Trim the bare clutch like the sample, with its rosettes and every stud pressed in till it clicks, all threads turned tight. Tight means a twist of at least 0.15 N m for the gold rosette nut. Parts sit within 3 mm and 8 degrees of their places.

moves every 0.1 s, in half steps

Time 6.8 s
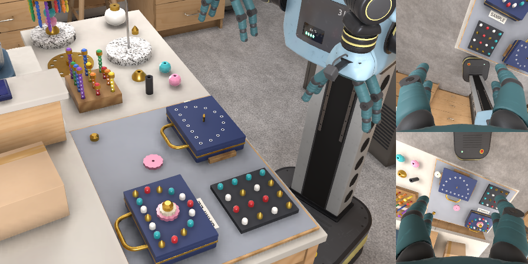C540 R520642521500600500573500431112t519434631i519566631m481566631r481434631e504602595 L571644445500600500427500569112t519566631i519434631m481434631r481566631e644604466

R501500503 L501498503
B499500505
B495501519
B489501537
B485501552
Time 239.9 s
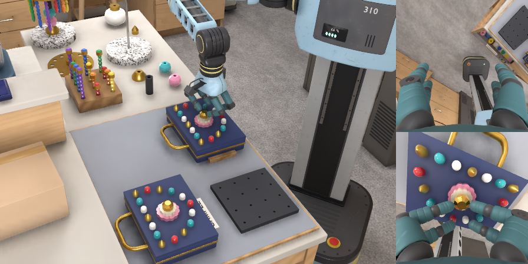C540 R512711524500600500427500568022t519481609i519519609m481518609r481481609e489650597 L621644449500600500409500543112t519566631i519434631m481434631r481566631e683604491

R478500509500346500500
R478500504500346500500
R479498498500348500500e498496499
R479498493500346500500e498494495
R480498490500346500500e498494490
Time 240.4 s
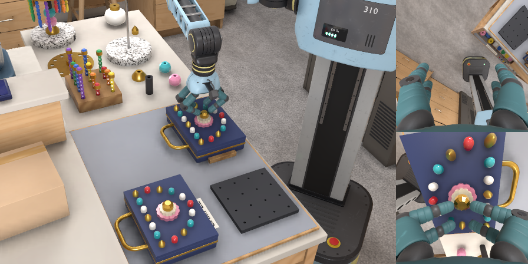C540 R507711525501600500406501466022t519481609i519519609m481518609r481481609e490650599 L621644449500600500410500543112t519566631i519434631m481434631r481566631e683604491

R483500485500346500500e498498483
R488500480498346499500e497498480
R493498478497354501500
R497498485499396502500
R499498493499442502500
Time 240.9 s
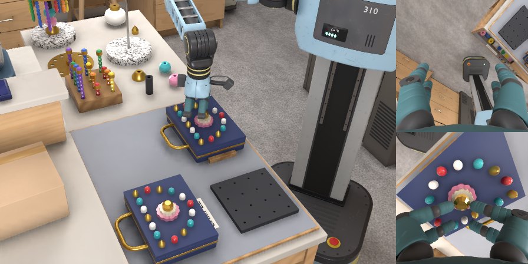C540 R504711521500600500485500401022t519481609i519519609m481518609r481481609e489649596 L621644449500600500409500543112t519566631i519434631m481434631r481566631e683604491

hold
hold
hold
hold
R502498501500502500500t500504501i500495501m500495500r500505500
R502498501500504500500
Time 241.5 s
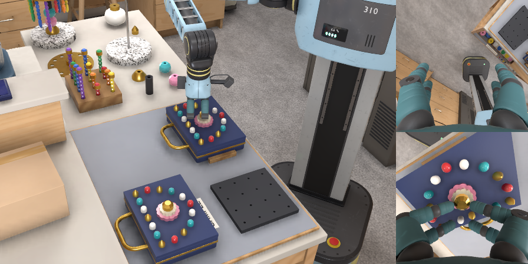C540 R504711520500600500501500400020t519482609i519518609m481518609r481482609e489649596 L621644449500600500409500543112t519566631i519434631m481434631r481566631e683604491

R502498501500506500500t500505500i500495500m500495500r500505500
R503500504500516500500t500501499i500499499m500499499r500501499
R503502511500554500500t500502498i500496497m500497497r500503497
R505502516500598500500t500504498i500495497m500496497r500504497
R510500521500632500500
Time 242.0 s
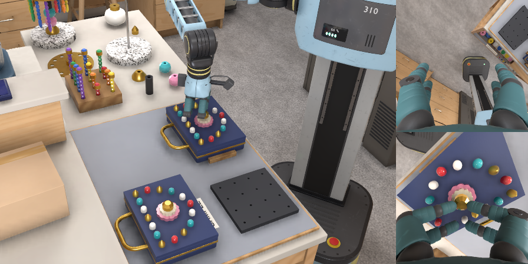C540 R504710522500600500476500403014t519485609i519515609m481512607r481488607e489649597 L621644449500600500409500543112t519566631i519434631m481434631r481566631e683604491

R514500521500648500500t500504498i500494497m500497499r500503499
R519500519502652501500m500497499r500502499
R522502514502652501500t500505497i500493496r500502499
R524502510502652501500
R525502504500654500500t500506497i500491495m500498499r500503499e498498495
